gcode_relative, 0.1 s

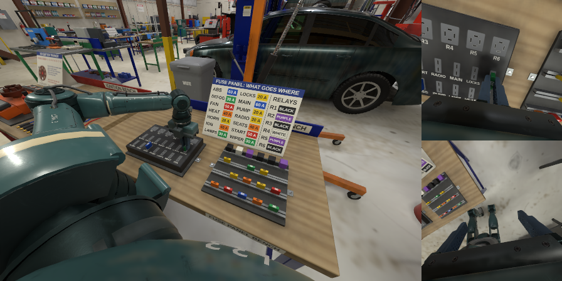R 392 -201 440, 0 0 -100, 0 -100 0, 110. L 353 449 74, 0 1 -100, 31 -95 -1, 8. Base. Head 43 40. Camera 91 57 489, 56 52 -64, 68 -73 0

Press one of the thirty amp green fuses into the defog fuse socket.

T2 G91 G1 X-0.3 Y0.3 Z-1.7 A0.0 B0.0 C0.0 S0.0
